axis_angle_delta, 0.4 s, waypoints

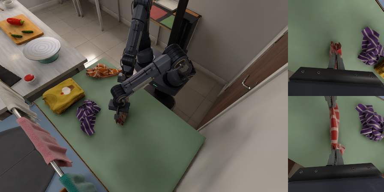R 435 -17 961, 34 16 -93, 53 -85 5, 3. L 578 72 962, 7 -4 -100, 53 -84 7, 4. Base. Camera 773 366 1747, -43 -29 -86, -65 75 7

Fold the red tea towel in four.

right position: 1.9 -6.1 1.5; rotation: -0.02 -0.01 1.00 15.4; gripper: 0.0
left position: -1.0 -2.5 1.5; rotation: 0.00 0.01 1.00 15.5; gripper: 0.1
base: 0.0 0.0 0.0
